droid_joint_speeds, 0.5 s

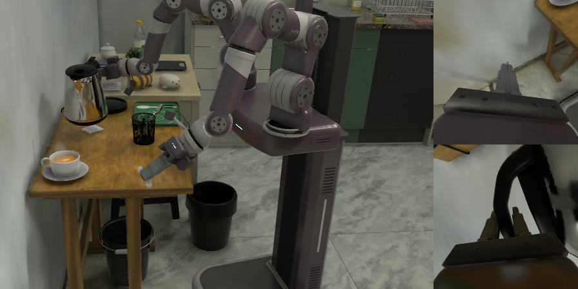R joints 40 21 51 89 -11 -58 3, 508 -522 957, 84 -50 -23, 51 86 -1, 30. L joints 20 -13 72 100 135 37 -25, 464 235 914, 77 -16 -61, -56 -64 -53, 0. Torso joints 666. Base. Camera 696 1346 1512, -32 -85 -41, -94 33 4

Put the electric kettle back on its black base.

[0.44, 0.19, -0.09, -0.18, -0.32, 0.05, 0.29, 1.00, 0.08, 0.02, 0.00, -0.03, 0.00, -0.01, 0.00, 1.00, 0.000, 0.000, 0.000, 0.000]
